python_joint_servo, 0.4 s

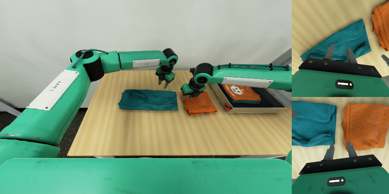R joints 103 55 -112 121 82 -73 58, 518 -255 108, 15 -1 -99, 16 -99 3, 42. L joints 92 -1 -97 71 -91 83 29, 627 -117 115, 9 1 -100, -68 -73 -7, 39. Torso joints 592. Base. Head 0 50. Camera 133 -2 578, 64 0 -77, 0 -100 0
right.servo_j([1.805, 0.965, -1.956, 2.118, 1.431, -1.282, 1.004])
right.gripper.move(0.042)
left.servo_j([1.601, -0.012, -1.690, 1.246, -1.597, 1.451, 0.505])
left.gripper.move(0.039)
torso.move(0.592)
base.move(0.000, 0.000, 0.000)
head.move(0.002, 0.874)

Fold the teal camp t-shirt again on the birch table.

right.servo_j([1.758, 0.949, -1.952, 2.135, 1.376, -1.237, 1.173])
left.servo_j([1.581, -0.120, -1.700, 1.116, -1.607, 1.450, 0.720])
